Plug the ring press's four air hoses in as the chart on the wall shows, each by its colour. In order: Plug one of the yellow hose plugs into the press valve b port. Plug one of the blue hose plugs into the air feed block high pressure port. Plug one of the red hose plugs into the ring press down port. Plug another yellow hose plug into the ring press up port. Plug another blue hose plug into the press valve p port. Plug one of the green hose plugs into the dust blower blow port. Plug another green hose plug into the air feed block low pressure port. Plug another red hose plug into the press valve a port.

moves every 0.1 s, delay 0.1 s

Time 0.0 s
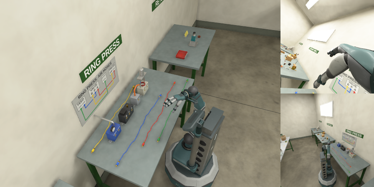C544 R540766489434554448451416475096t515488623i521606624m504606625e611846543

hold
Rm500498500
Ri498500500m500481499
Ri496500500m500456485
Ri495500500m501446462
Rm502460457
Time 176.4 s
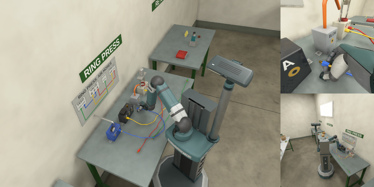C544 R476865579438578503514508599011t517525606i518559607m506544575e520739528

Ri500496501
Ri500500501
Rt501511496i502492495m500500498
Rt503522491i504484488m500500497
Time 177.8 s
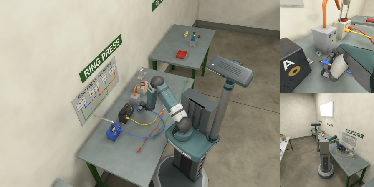C544 R476864578438578503515508599003t518532608i519556608m507544565e520739528

hold
R499490499
R501478497m500501499
R505469489497502501500t502523483i506474479
R512467478494504501500t502519486i505477482m500501498
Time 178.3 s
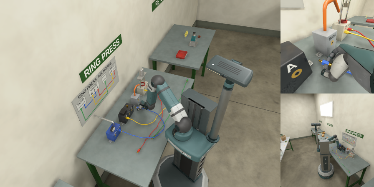C544 R476860578438578503515508599003t518532608i519556609m507545563e522735526

R517469466490505501500t501515489i504480486m500501497
R520474457487506501500t501514490i504481487m500500499
R518478452484507499500t501517488i504479484
R513480450481507498500t502519486i505477482
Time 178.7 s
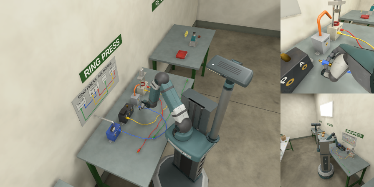C544 R483848566437577497521521595004t518532608i519557609m507546561e529720515

R506483448478506495500t503522484i506475480m500500501
R498488449477506494500t503524482i506473477
R488499462482507497500
R478511480490508501500
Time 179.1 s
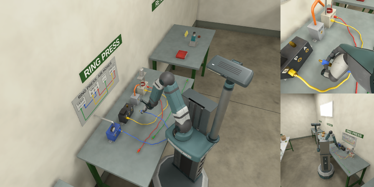C544 R487841545440578481532545584003t518532607i519557609m507545562e535709500

R471523501497505505500t503522483i506474479
R469527514502503506500t502519487i505477483m500500499
R471522517503501505500t501515489i504480486m500500498
R475514515t501514490m500500499
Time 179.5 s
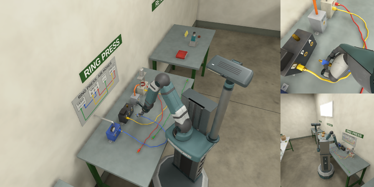C544 R477848542436574480536552577003t518533608i519557609m507545562e526715504

R479507512500499501500t502516488i505478484
R482504509m500500501
R490502505t501512491i504482488
Rt500509493i503484490
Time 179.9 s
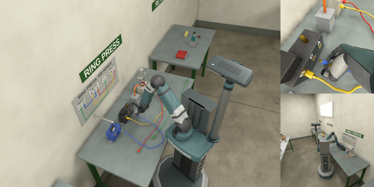C544 R467853547434573480535552578004t518532607i518557609m507546561e520720508

R500500501
hold
hold
hold
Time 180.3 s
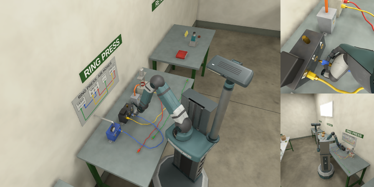C544 R466853548434572481535552578004t517532608i519556609m507546562e519721508

hold
R499500501
R497500502
R496500503
R497500503
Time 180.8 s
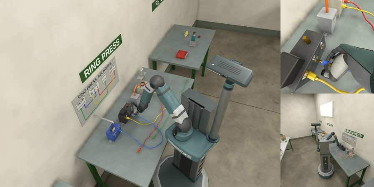C544 R466853548434572481534552578004t517532608i519556609m507546562e519721508

R497500503
R496500503
R496500502
R497500501499501500500
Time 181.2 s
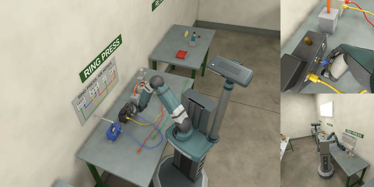C544 R464853550434572480534553578004t517532608i519556609m507546562e518722509

R498500501
R497499501498501499500
hold
R498499501499501500500t502513492i503482488m500500501
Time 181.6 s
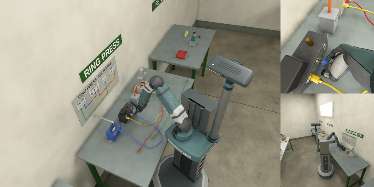C544 R463853550434572480536554576004t517532608i519557609m507546562e518722509

Rt503515490i504480486
Rt503518488i504478483
Rt504521486i506476481
Rt504523483i506474478
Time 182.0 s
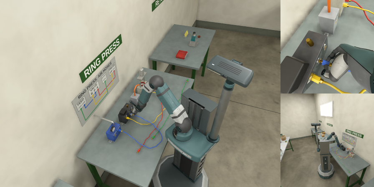C544 R463853550434572480537554576004t516532607i518556609m507546562e518722509

Rt504524482i506473477
Ri507473477
Rt504524483
hold
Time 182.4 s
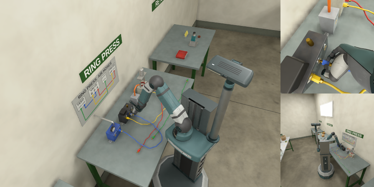C544 R463853550434572480537554576003t517533607i519557609m507546563e518722509

R498499501498502499500
R497499501497503499500
R496499502497502499500
R495499503
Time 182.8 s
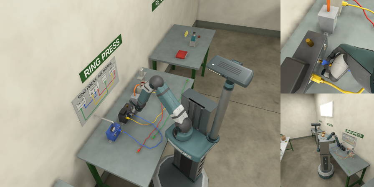C544 R463853550434572480539556573003t517533607i518557609m507546563e518722508

R495499503
R495499503
hold
hold
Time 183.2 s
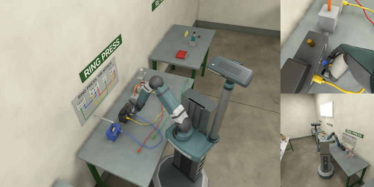C544 R462853550435573479540556572003t516533607i518557609m507546563e518722508

hold
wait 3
R496499503
R495499504
hold
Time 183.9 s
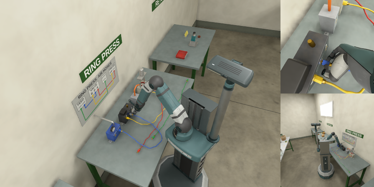C544 R462853550435573479540556572003t516533607i518557609m507546563e518722508

hold
hold
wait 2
R498499502t503513493i504484490
R500499501t500501500i500499500
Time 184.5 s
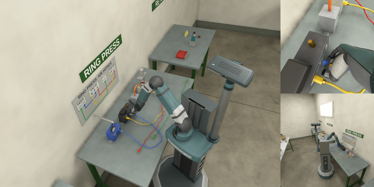C544 R461853550434573479540556572003t516533607i518557609m507546563e517722509

R501499500t500498500i500502500
R501500500500500500500t500496499i500503499
R500500500t500491498i499510498m500499503
Rt501491499i499510498m500498507
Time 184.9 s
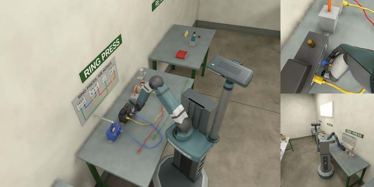C544 R462852550434573480540556573009t516529607i518561609m507545563e518722508

R503500498501499500500t501498499i499506499m500498507
R507500496502498500500i500501500m500499507
R508500495503498501500t501503500i500498500m500500505
R507500495502498501500t501502500
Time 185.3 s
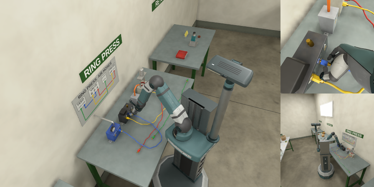C544 R463852550434573480538555574015t517525606i517568608m507543572e518722508

R504500497i500499500
Rm500500501
R501500500
Rt500504500i500495500
hold
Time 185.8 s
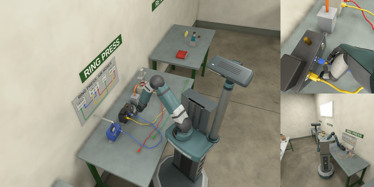C544 R465852549434573480537554576013t517527606i517567608m507543574e519721508

Rt500504500i500495500
Ri500495500
Rt500502500i500495500
Rt500502500i500495500
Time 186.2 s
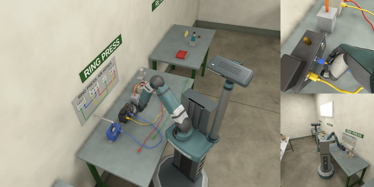C544 R465852549434573480537554576005t517532606i518560608m507543574e519721508

Rt500503500i500495500
Rt500503500i500500499
Rt500499500i500499499
Rt501509495i502490494m500500498
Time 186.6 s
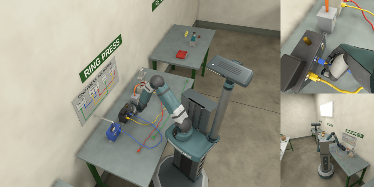C544 R465852549434573480537554575001t517534607i518558608m507543574e519721508

Rt503519488i505480487m500500497
Rt504525483i506476482m500500497
Rm500500497
Rm500500497
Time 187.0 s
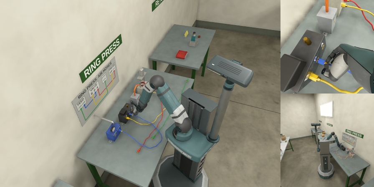C544 R465852549434573480537554576000t517535606i519556608m507543571e519721508

Rt503521485i505479484m500500497
Rt502518488i504482487m500500497
Rt502514491i503485490m500500497
Rt502512492i503487491m500500497
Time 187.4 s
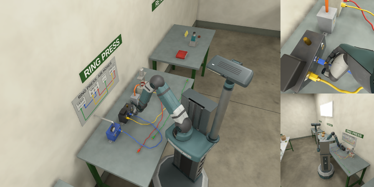C544 R465852549434573480537554576000t517535607i519556609m507543567e519721508

Rt502515490i503484489m500500497
R499500500500499500500t502516489i503483488
Rt502518489i504482488m500501498
R498499501t502520487i504480485
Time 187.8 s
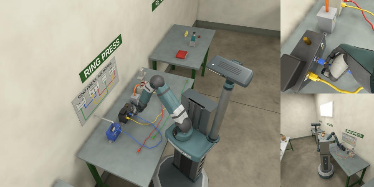C544 R465852548435573480537554576000t518535606i519556608m507544564e519721508

R497498501t503523485i505478483m500501499
R496498502t504525482i506476480
R496498503t504526481i506475479
R495498503
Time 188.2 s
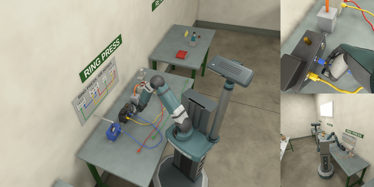C544 R465852549435573479537554576000t517535606i518556608m507545563e519721508

hold
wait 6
R495498503
R494497504
R492497504
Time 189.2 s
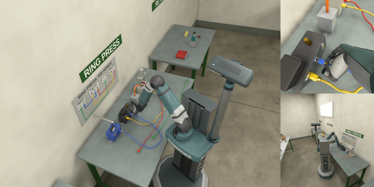C544 R465852549435573479537554575000t517536606i518556609m507545563e519721508

R491497505
hold
hold
R490497505
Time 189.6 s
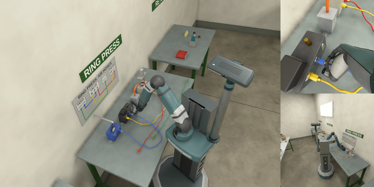C544 R465852549435573479537555575000t517536606i518557609m507545563e519721508

R489497506
R489497507
R488497507
hold
hold
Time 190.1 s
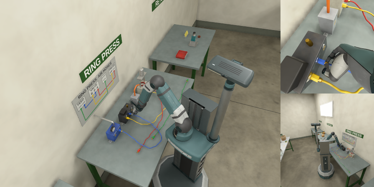C544 R464852549435573479537555575000t517536606i518557609m507545563e519721508

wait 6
R490496506
R488495507
hold
hold
